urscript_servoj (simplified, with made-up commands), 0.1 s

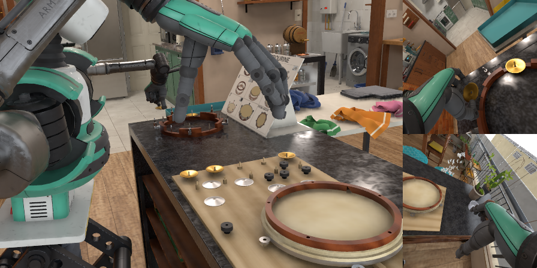R joints 98 104 -41 129 96 -102 41, 302 -394 328, 5 -2 -100, 96 -29 5, 96, tips 15 -12 123, 21 106 124, 4 106 125, -13 107 122, -28 104 102. L joints 100 105 -95 95 51 -91 92, 297 705 73, 0 1 -100, 22 -98 -1, 26, tips 16 -19 107, 16 -76 108, 6 -45 63, -10 -43 56, -21 -41 52. Torso joints 278. Base. Camera 193 -840 444, 16 94 -30, 98 -19 -6
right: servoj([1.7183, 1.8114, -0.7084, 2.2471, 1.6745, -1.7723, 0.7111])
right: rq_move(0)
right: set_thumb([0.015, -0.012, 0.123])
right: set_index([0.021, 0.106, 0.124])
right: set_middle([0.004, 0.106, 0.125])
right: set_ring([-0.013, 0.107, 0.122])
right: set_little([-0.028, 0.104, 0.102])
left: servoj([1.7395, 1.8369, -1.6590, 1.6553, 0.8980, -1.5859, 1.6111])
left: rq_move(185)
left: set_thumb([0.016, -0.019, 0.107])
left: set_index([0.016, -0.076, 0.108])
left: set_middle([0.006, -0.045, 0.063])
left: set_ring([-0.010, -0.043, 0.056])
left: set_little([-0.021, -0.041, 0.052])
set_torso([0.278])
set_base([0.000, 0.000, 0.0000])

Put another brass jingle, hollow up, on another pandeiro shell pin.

left: servoj([1.7032, 1.8081, -1.6955, 1.6568, 0.8734, -1.5732, 1.6618])
left: rq_move(225)
left: set_thumb([0.017, -0.025, 0.105])
left: set_index([0.017, -0.069, 0.106])
set_base([0.000, 0.000, -0.0002])
